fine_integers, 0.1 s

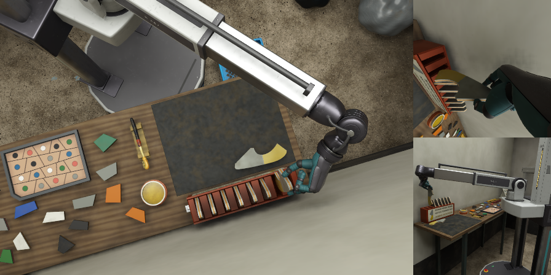R 732 -276 1106, -66 -47 -59, 68 -71 -20, 10, tips 16 35 122, 15 86 122, 7 32 70, -8 29 65, -17 31 57. Base. Camera 532 -352 2144, -4 8 -100, 90 44 0
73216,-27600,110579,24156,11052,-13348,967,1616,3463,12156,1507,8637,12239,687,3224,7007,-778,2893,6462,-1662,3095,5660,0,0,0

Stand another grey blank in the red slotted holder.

73972,-28449,109949,24133,11080,-13245,0,1656,4717,11680,1590,7270,12265,690,3211,7071,-831,2844,6353,-1665,3084,5767,34,-3,-1
